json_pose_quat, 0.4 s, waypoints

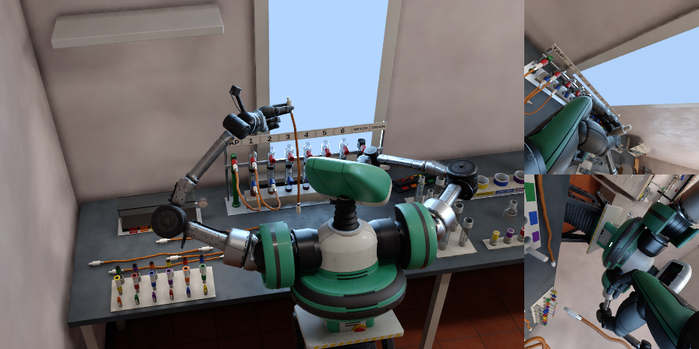R 385 -49 243, -9 98 -14, -100 -10 0, 37, tips 15 21 124, 23 73 125, 6 73 125, -10 40 66, -21 39 60. L 455 90 561, 19 -98 4, -82 -14 56, 9, tips 13 -30 125, 25 -53 126, 6 -54 125, -10 -43 56, -22 -42 51. Base. Camera -1066 408 1520, 78 -12 -62, -17 -99 -2
{"right": {"position": [0.385, -0.049, 0.243], "rotation": [0.441, -0.561, 0.508, 0.483], "gripper": 0.037, "thumb": [0.015, 0.021, 0.124], "index": [0.023, 0.073, 0.125], "middle": [0.006, 0.073, 0.125], "ring": [-0.010, 0.040, 0.066], "little": [-0.021, 0.039, 0.060]}, "left": {"position": [0.455, 0.090, 0.561], "rotation": [0.601, 0.641, -0.267, 0.396], "gripper": 0.009, "thumb": [0.013, -0.030, 0.125], "index": [0.025, -0.053, 0.126], "middle": [0.006, -0.054, 0.125], "ring": [-0.010, -0.043, 0.056], "little": [-0.022, -0.042, 0.051]}, "base": [0.000, 0.000, 0.000]}

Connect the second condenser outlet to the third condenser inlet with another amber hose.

{"right": {"position": [0.386, -0.049, 0.243], "index": [0.023, 0.072, 0.126]}, "left": {"gripper": 0.000, "thumb": [0.018, -0.056, 0.116], "index": [0.021, -0.040, 0.121], "middle": [0.005, -0.044, 0.120], "little": [-0.021, -0.041, 0.052]}}
